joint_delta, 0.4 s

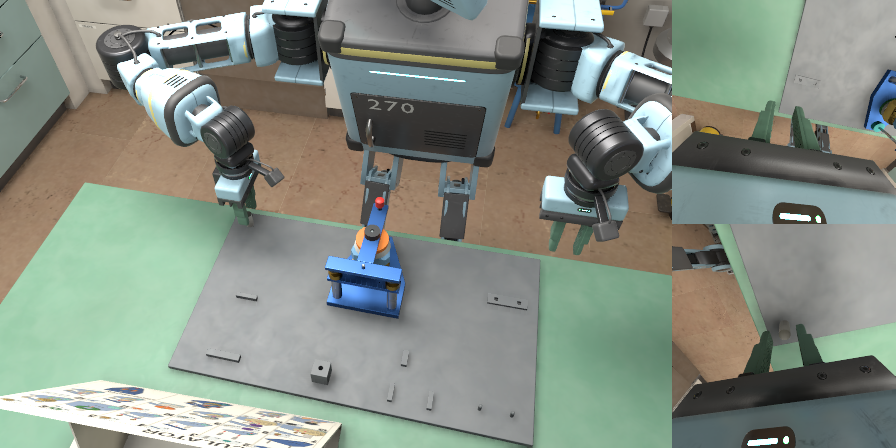R joints 109 74 -90 138 -94 88 -25, 335 -299 950, 0 0 -100, 100 -1 0, 34. L joints 120 60 -78 120 -78 104 -118, 409 279 1083, 1 0 -100, 0 -100 0, 26. Torso joints 442. Base. Camera 1042 96 1843, -61 -18 -77, -23 97 -5

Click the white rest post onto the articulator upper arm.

R481500490497475485499500 B500500500
